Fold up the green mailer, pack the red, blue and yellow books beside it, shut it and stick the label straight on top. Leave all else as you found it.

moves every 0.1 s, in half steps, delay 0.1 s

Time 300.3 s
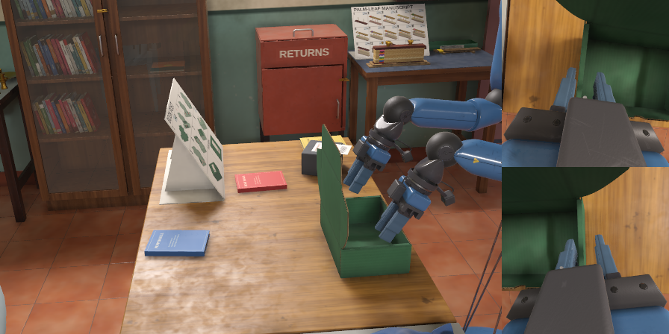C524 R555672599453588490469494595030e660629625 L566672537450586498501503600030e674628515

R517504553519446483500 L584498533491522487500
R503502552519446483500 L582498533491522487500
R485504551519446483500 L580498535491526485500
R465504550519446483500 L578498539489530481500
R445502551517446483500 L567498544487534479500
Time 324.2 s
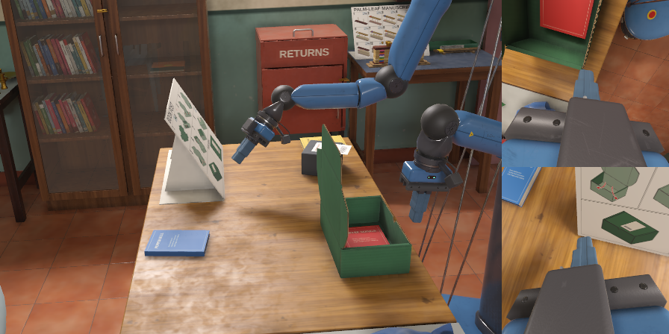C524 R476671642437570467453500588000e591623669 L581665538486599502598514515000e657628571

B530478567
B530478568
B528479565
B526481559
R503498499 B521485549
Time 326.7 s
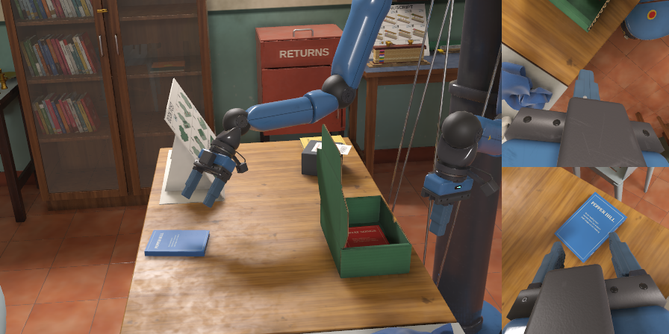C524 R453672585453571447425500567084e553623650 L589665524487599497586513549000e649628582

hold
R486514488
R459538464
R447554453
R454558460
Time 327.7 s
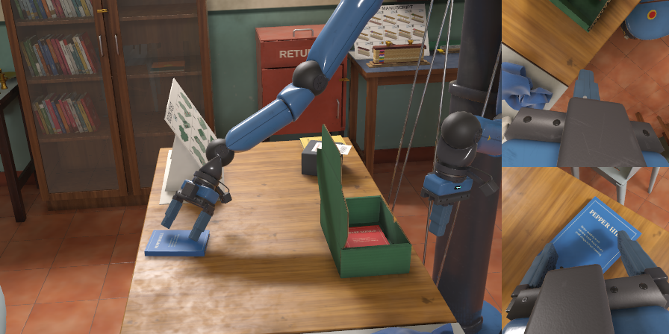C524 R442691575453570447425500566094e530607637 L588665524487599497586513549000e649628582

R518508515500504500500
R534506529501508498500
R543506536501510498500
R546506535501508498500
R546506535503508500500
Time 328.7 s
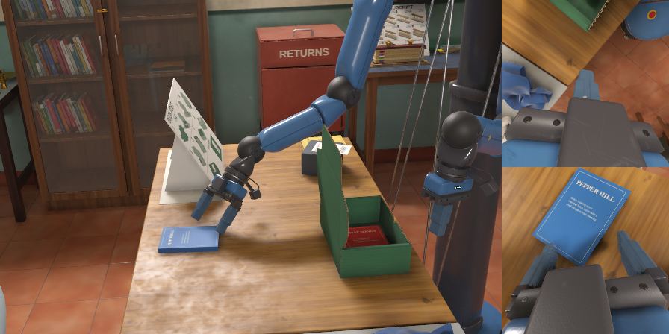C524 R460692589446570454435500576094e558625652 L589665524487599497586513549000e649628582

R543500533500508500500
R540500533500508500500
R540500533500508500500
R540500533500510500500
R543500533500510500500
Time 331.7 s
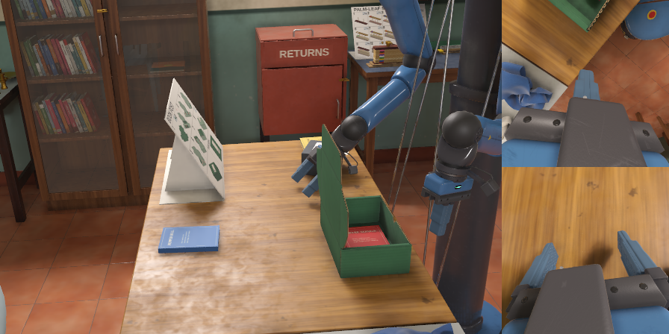C524 R524692641431570483476500597094e620614695 L589665524486599497586513549000e649628582

R500430500
R502418501
R500448500
R500484500
hold
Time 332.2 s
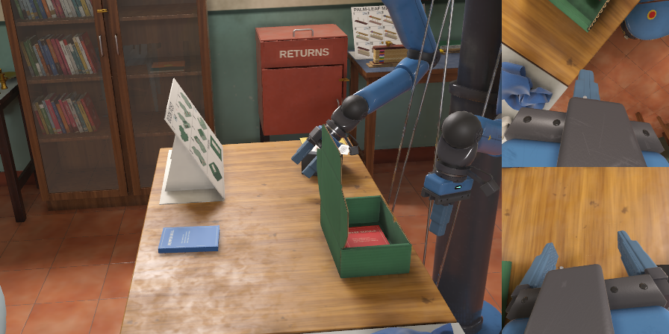C524 R524677641431571483476500597094e624611698 L589665524486599497586513549000e649628582

hold
R464496472501494498500
R430492443501488498500
R418490432502484497500
R420492433502484497500
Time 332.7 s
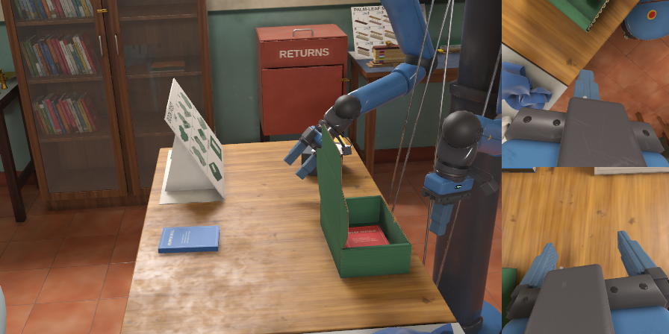C524 R517676635432571481472500596094e620616691 L589665524486599497586513549000e649628582

R420490433501484496500
R421490435501484496500
R422488437501486498500
R422490437501486498500
R421490435502484497500
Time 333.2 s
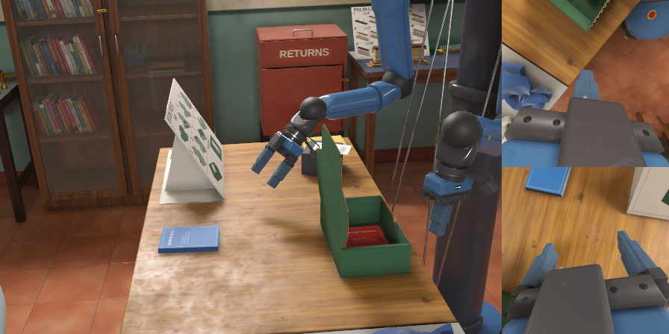C524 R492673615438573471457499590094e594627672 L589665524487599497586513549000e649628582

R421490435502484497500
R421490435502484497500
R421488435501486496500
R422488437500486497500
R422490437501484498500
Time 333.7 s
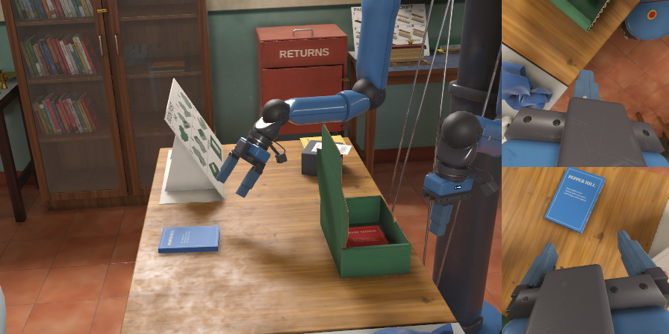C524 R472671598445576465445499584094e574628660 L589665524487599497586513549000e649628582

R423490436502484497500
R423488436502486497500
R423488436501486498500
R423490436501484498500
R423490438502484497500
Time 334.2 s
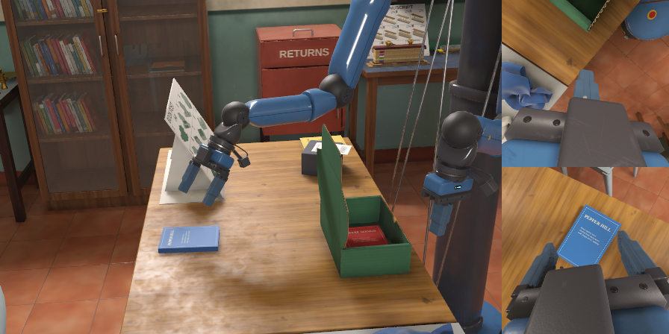C524 R451668580452577458434499575094e548620645 L589665524487599497586513549000e649628582

R428490442502486497500
R455492463
R486496488500498500500
hold
hold
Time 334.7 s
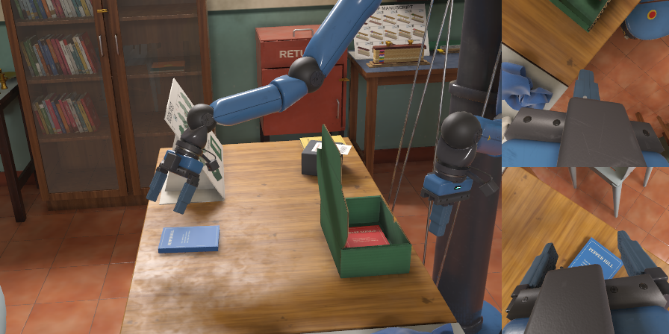C524 R436667568458579455427500568094e529605634 L588665524487599497586513549000e649628582

R502500501
hold
R500504500 L498504499
R500516500e500516500 L500516500e500516500
R500532500e500534500 L502530501e500534500
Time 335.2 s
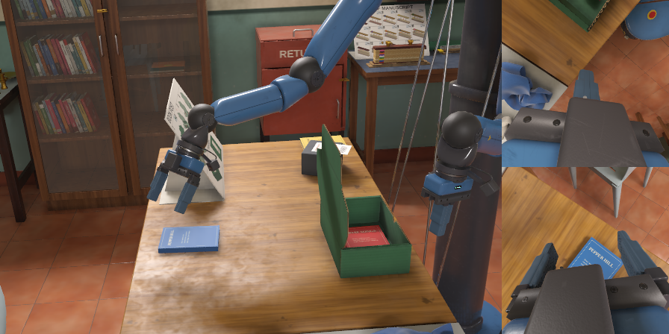C524 R436667569458579455427500568094e529607634 L588666524486599497586513549000e649629582

R500544500e500542500 L502542501e500544500
R500550500e498540499 L500550500e502542501
R500550500e498538499 L500550500e502540501
R500540500e500540500 L500542500e500540500
R500534500e502542501 L500534500e498540499
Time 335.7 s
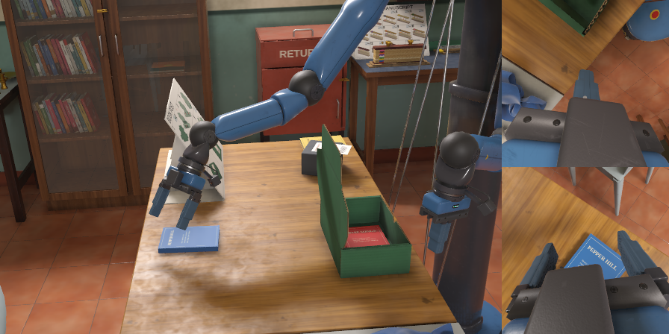C524 R436679569458579455427500568094e529616634 L589677524487599497586513549000e649639582

R502524501e503542502 L500524500e497538498
hold
hold
hold
hold
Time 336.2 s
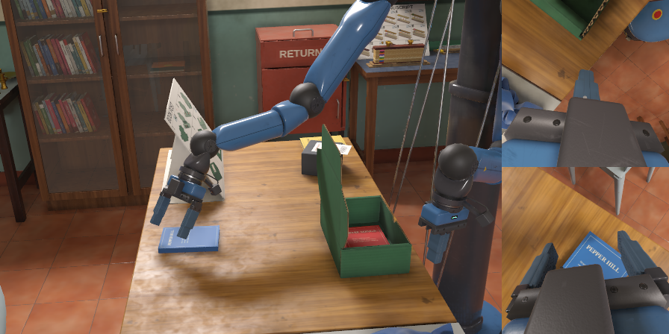C524 R436684569458579455427500568094e529623634 L588682524486599497586513549000e649646582

hold
R491524496
R483546493
R488546496498500499500
R498538503
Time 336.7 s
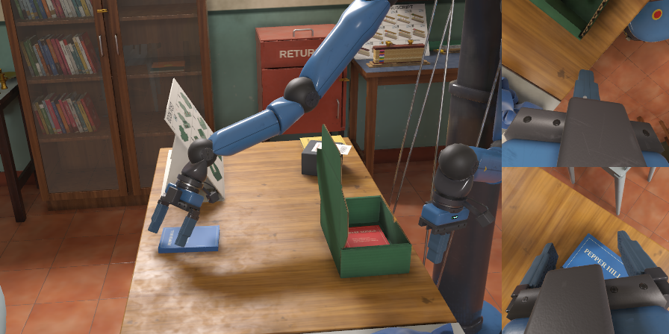C524 R434691568458579455427500568094e524617631 L588683524487599497586513549000e649646582

R509524511
R519508521
R529500532500504500500
R537500541500508500500
R540500543501510498500
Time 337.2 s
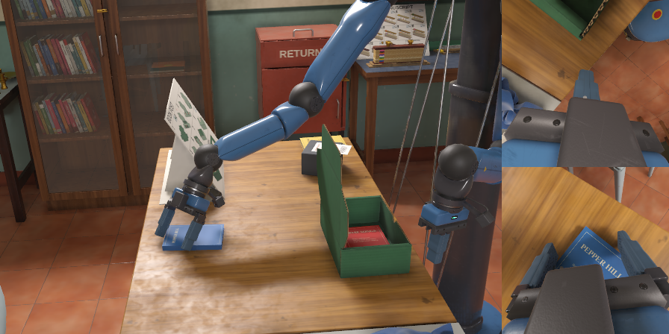C524 R439694573457579455428500569094e529623635 L589682524487599497586513549000e649646582

R540502543505510496500
R540502543505510496500
R540504543503510495500
R540504543505510493500
R540504543506510492500
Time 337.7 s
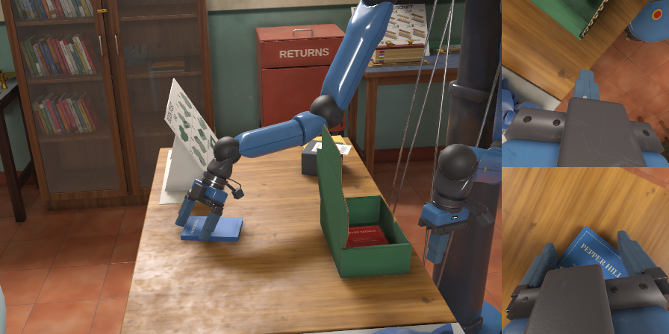C524 R450695585456581462435500576094e544635644 L589683524487599497586513549000e649646582

R542502542506508492500
R542502542506508492500
R542502542505510493500
R542502542505510493500
R544502541506510492500
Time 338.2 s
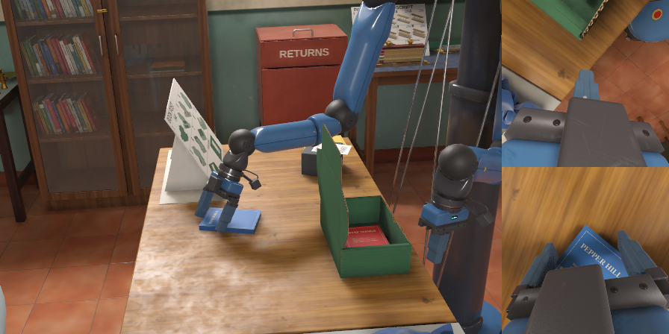C524 R462695598459586470443501582094e557642652 L589683524487599497586513549000e649646582

R543502540506510492500
R542502542505508493500
R542502542505508493500
R543502540505510493500
R543502540505510493500
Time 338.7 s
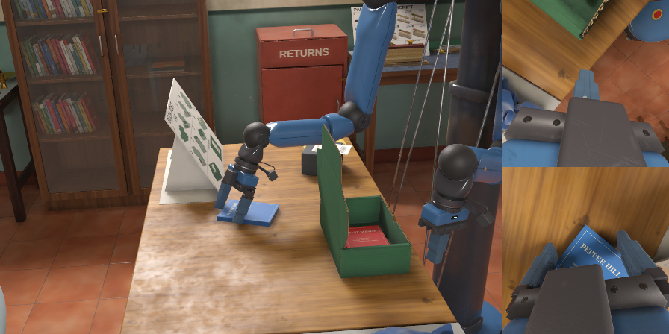C524 R473695608462590477449500586094e566644656 L588683524487599497586513549000e649646582

R544502538506508492500
R546502540504508491500
R544502538503510492500
R544502538503510492500
R543502540505510493500
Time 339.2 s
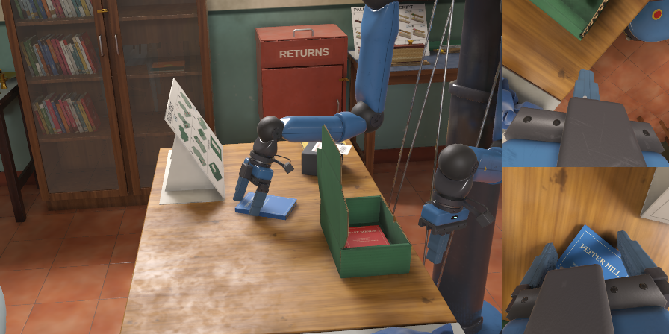C524 R485696619467593484457500590094e576646662 L589683524487599497586513549000e649646582

R544502538505508493500
R545500537503508492500
R547500538503510492500
R546502540503510492500
R544502538504508491500
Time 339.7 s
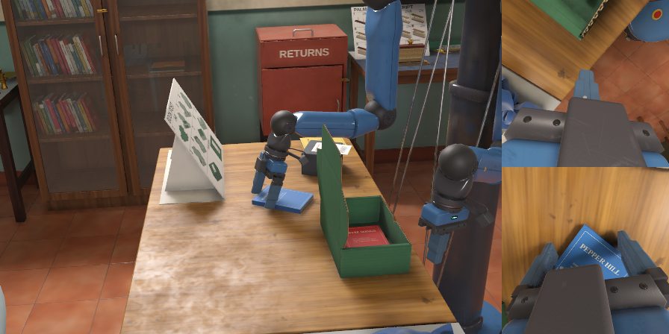C524 R497696629472595489466500594094e586646666 L589683524487599497586513549000e649646582

R545502537504508491500
R545502537503510492500
R547502538503510492500
R543502533503508492500
R528500520
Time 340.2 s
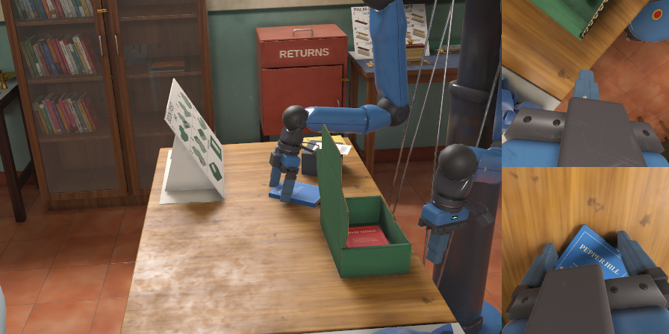C524 R511696641479598495474500597094e598644670 L589683524487599497586513549000e649646582

R508498506
R491488499
R485474497
R490458497
R496446499
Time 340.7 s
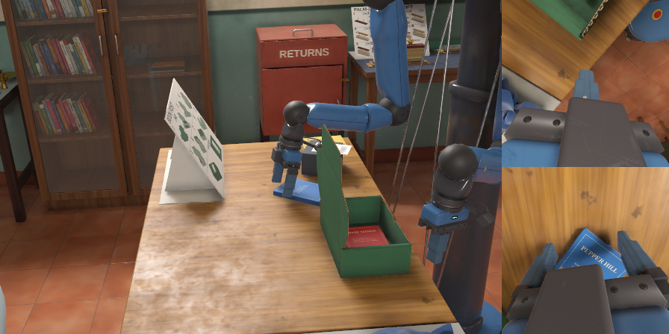C524 R510692641480598495475500597094e598644670 L588683524487599497586513549000e649646582

R500440500
R500442500
R500464500
hold
hold
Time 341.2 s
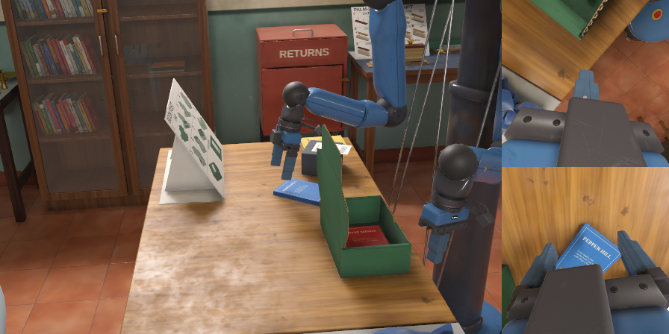C524 R510680641480598495475500597094e595645669 L589683524487599497586513549000e649646582

R500500500 L500498500
R500490500e500490500 L500490500e500490500
R500472500e500474500 L500474500e500474500
R500460500e498462499 L500460500e500462500
R500454500e498460499 L500454500e500458500
R500456500e500458500 L500456500e500458500
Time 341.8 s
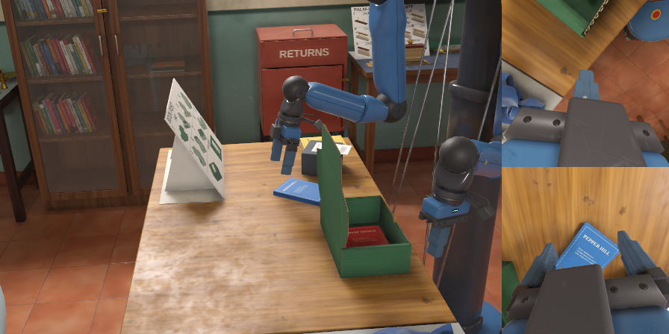C524 R510673641480598495475500597094e594638669 L589676524487599497586513549000e649639582

R500466500e502460501 L500466500e502460501
R500484500e502476501 L500484500e502476501
hold
hold
hold
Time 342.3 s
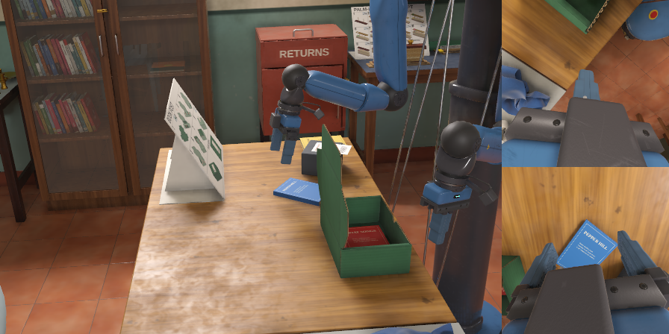C524 R510667641480598495475500597094e594633669 L589670524487599497586513549000e649633582

hold
B498500497
B490502487
L502498501 B478505471
B466508456
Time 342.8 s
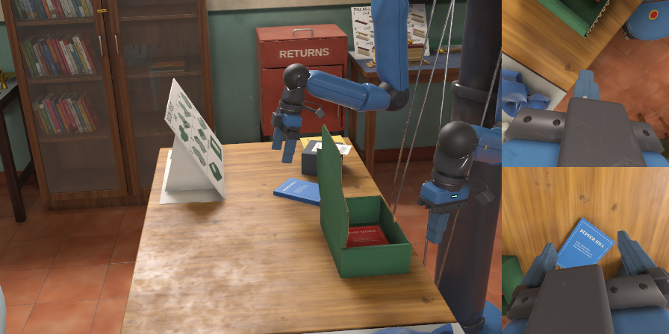C524 R514668647480598496479499598094e600633672 L587671527487599498589513545000e651633583

R511494505 B456510444
B451512437
B450513435
B453513438
B460510446
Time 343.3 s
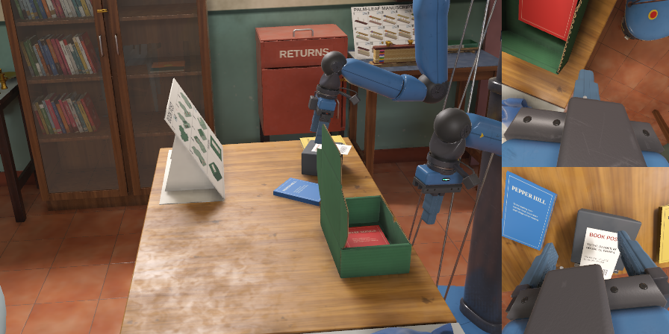C524 R544667680479598500500500600094e628633684 L591670547486599500596514525000e662633587

B470507458
B481504474
hold
hold
hold
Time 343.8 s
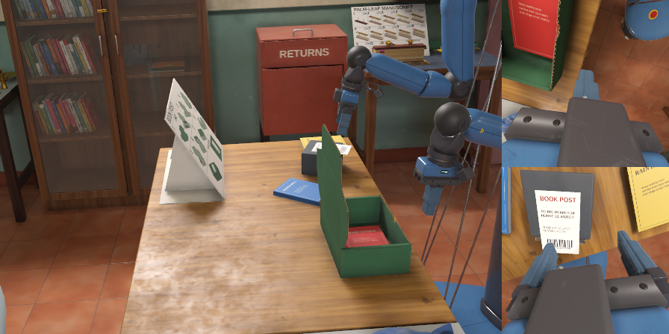C524 R560667692479598502510500599094e649633689 L592670555486599502598514515000e669633588

hold
hold
hold
hold
hold
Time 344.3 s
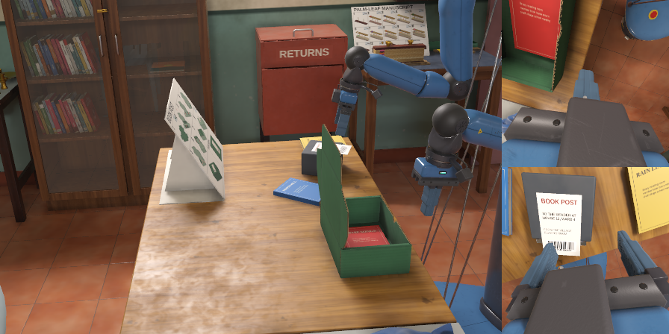C524 R560667692479598502510500599094e649633689 L592670555486599502598513515000e669633588

hold
hold
R477500484504468499460 L482498530500490500500
R457500468507434498460 L465498563500478500500
R446502463509422498460 L457498576500476500500
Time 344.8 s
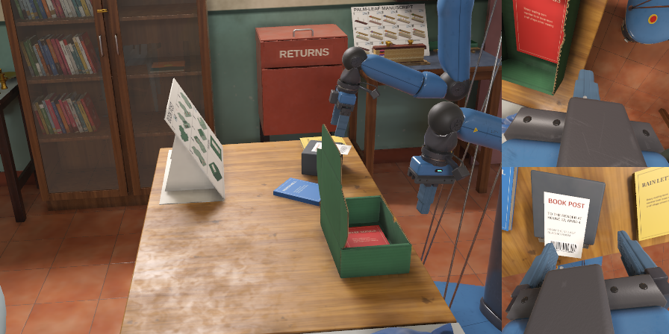C524 R557667690479598501493498600094e647633689 L589670559486599501597513520000e669633588

R446502463509422498500 L455498575500476500500
R446502461509424498500 L455500575502474501500
R448500462509424498500 L455500575502474501500
R450500462508424500500 L457498576501476502500
R448500462506422500460 L458496574501476502500
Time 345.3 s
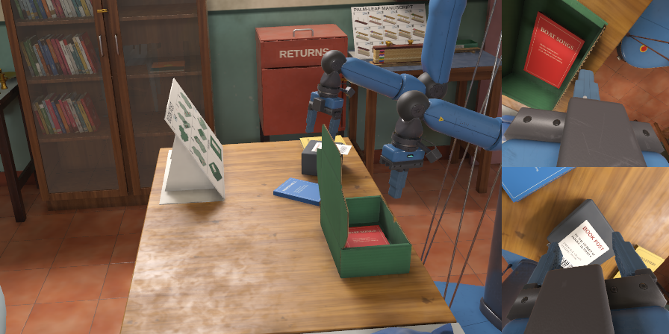C524 R542668679483598495428491568071e630633689 L577670580487599497589513543000e663634585

R448500462506422500460 L458498574502474501500
R448500464506424502460 L455498575500474500500
R448502464505424503460 L455498575500476500500
R448500462505422503466 L458498574502476501500
R449500464503422503500 L460498574502476501500
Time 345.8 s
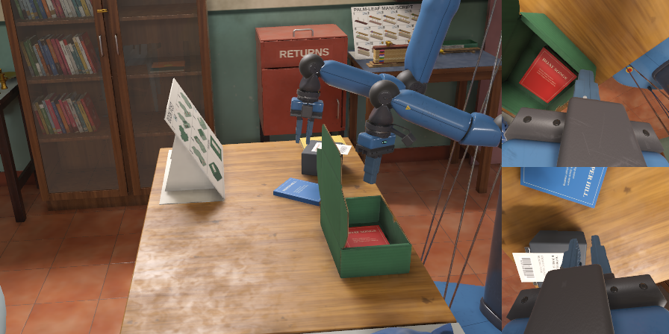C524 R527669669488599490401488501012e613631686 L565669600487599494577514563000e650633587

R448500464503422503500 L460496574502476501500
R448500462503422505500 L458496574502476501500
R448500462503424505500 L458498574502476501500
R449500464503424505500 L458498574500476500500
R453500467503428505500 L461498568500478500500
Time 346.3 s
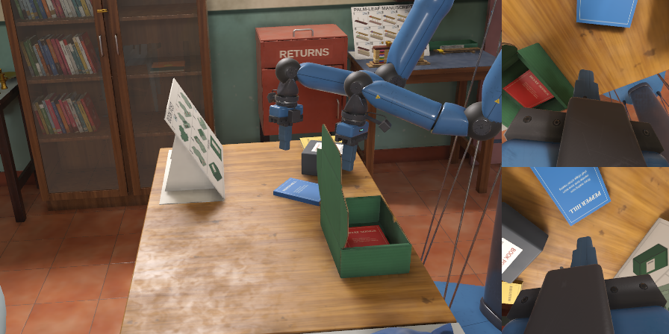C524 R511669657494599486432486428000e592622680 L553669623489599491558514580000e631627598

R472500480501456502500 L476498543501486502500
R491498494500484500500
hold
hold
hold
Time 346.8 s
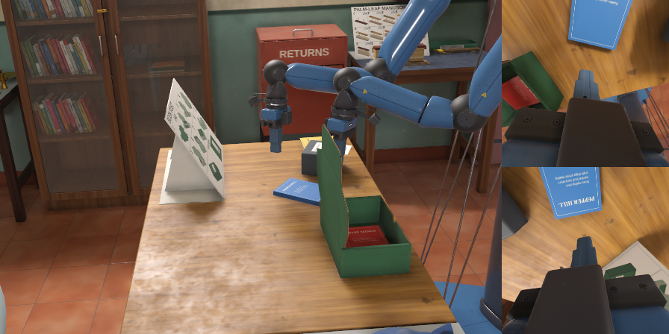C524 R508669654497599486448487415000e587619679 L550669628489599491553514584000e628625601

hold
hold
R499500502
hold
R502498501
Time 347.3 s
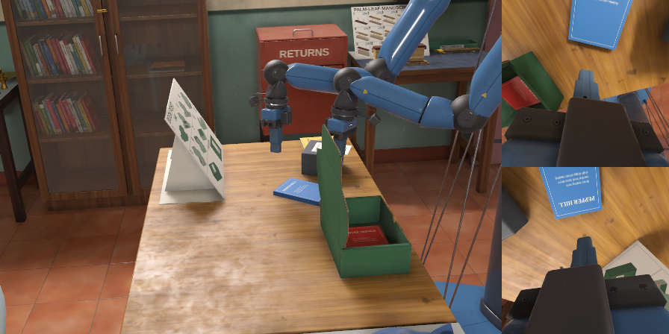C524 R508669655497599486448486416000e588620679 L550669628489599491553514584000e628625601

hold
hold
R498534499500502500500 L498532499
R496568499 L494566498
R496578499499502502500 L495578497501502498500
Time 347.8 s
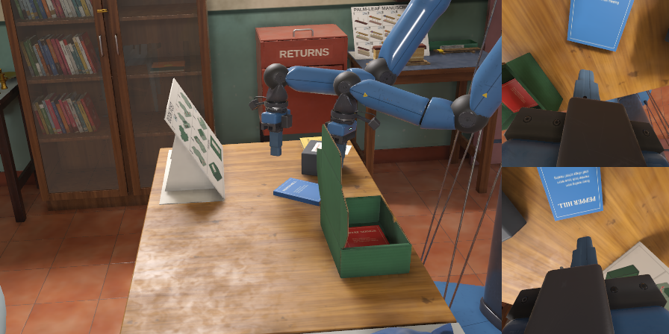C524 R508674655497599486447487416000e588620679 L549674628489599491553514584000e628625601

R494576498499502502500 L495576497
R498576499 L498576499500500500500
R500568500 L500570500
R502548501 L500548500
R500526500 L499526502
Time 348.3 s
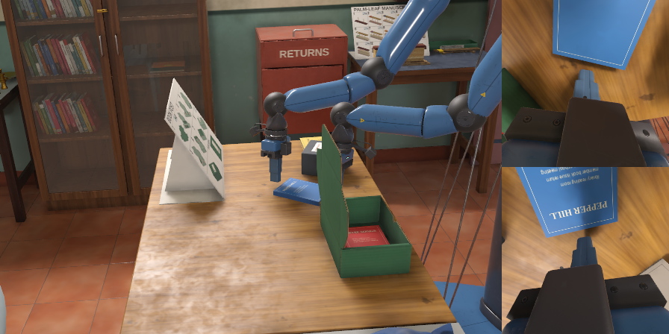C524 R507695654496599486447486417000e585618679 L548695628490599491553513584000e626625601

R507512496 L495512505
R515502491 L490504508
R513500491 L487498509
R508498494 L490498508
R509500496 L493500504
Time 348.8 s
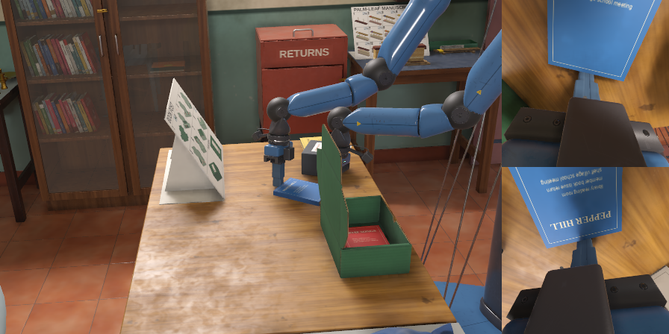C524 R509696653495599486447486417000e587619678 L546697629490599491553513584000e623623602

R512502493 L490498506
L490496506
hold
hold
R512494495 L490486506
R512480495 L490472506
